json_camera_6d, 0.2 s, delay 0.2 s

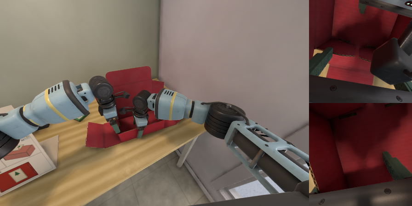R -98 146 581, -22 77 60, -36 -64 68, 86. L -197 94 528, 1 73 68, 37 63 -68, 108. Base. Camera 518, 0 -73 -68
{"right": {"position": [-0.098, 0.146, 0.581], "rotation": [-0.908, 0.064, -0.414, -0.357, -0.636, 0.684], "gripper": 0.086}, "left": {"position": [-0.197, 0.094, 0.528], "rotation": [0.931, -0.259, 0.258, 0.366, 0.631, -0.684], "gripper": 0.108}, "base": [0.000, 0.000, 0.000]}

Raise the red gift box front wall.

{"right": {"position": [-0.093, 0.125, 0.558], "rotation": [-0.908, 0.060, -0.415, -0.358, -0.623, 0.695], "gripper": 0.084}, "left": {"position": [-0.197, 0.103, 0.536], "rotation": [0.932, -0.252, 0.262, 0.363, 0.618, -0.697], "gripper": 0.108}, "base": [0.000, 0.000, 0.000]}
